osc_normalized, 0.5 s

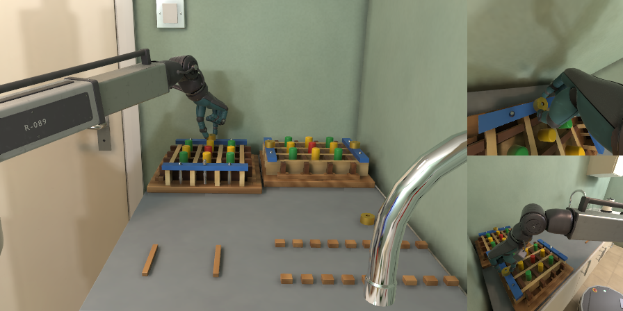R 655 505 1018, 1 1 -100, 88 47 1, 9, tips 10 26 122, 17 67 123, 7 32 70, -8 29 64, -17 31 56. Base. Camera 367 -769 1338, 26 92 -29, 96 -27 1

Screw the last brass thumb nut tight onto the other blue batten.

[0.237, -0.517, 0.115, 0.000, -0.006, -0.271, 0.55, 0.026, -0.043, 0.002, -0.011, 0.056, 0.001, -0.006, 0.014, 0.096, -0.008, 0.016, 0.085, -0.004, 0.005, 0.067, 0.000, 0.000, 0.000]
